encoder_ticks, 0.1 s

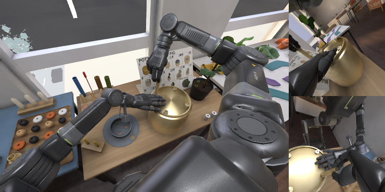R joints 74 72 -63 90 122 -103 -91, 370 -380 298, 0 0 -100, -42 91 0, 9, tips 15 34 123, 24 60 125, 6 58 125, -10 42 56, -22 42 51. L joints 59 -10 -77 70 85 -53 -42, 325 -283 149, -7 -23 -97, 29 93 -24, 28, tips 56 -104 75, 26 -140 101, 4 -154 102, -18 -145 97, -39 -120 89. Torso joints 311. Base. Head -38 48. Camera 67 -53 679, 51 -41 -76, -62 -79 2
2894,2867,1326,3072,3435,877,1016,9,15,34,123,24,60,125,6,58,125,-10,42,56,-22,42,51,2717,1930,1168,2843,3010,1450,1570,28,56,-104,75,26,-140,101,4,-154,102,-18,-145,97,-39,-120,89,311,0,0,2048,1616,2594

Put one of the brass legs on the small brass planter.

2894,2867,1326,3072,3435,877,1017,0,16,51,117,22,50,122,6,50,122,-10,42,56,-21,42,51,2710,1930,1166,2836,3010,1453,1561,28,56,-104,75,26,-143,97,4,-153,102,-18,-145,97,-39,-122,85,311,0,0,2048,1616,2594
